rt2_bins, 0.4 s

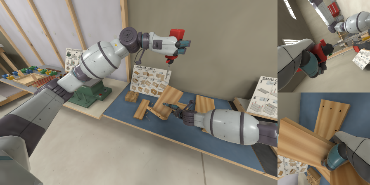R 808 25 872, 44 89 -9, 46 -31 -83, 12, tips 16 41 152, 32 70 155, 3 75 155. L 699 1 1351, 70 -71 -4, 70 70 -11, 0, tips 13 -55 141, 27 -38 131, 8 -43 97. Base. Head 22 38. Camera 201 32 1446, 73 29 -62, 37 -93 0

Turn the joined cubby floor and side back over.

0 130 113 136 127 95 173 255 128 128 128 128 127 127 128 128 128 128 128 128 128 128 128 255 128 128 128 128 128 128 128 128 128 128 128 128 128 128
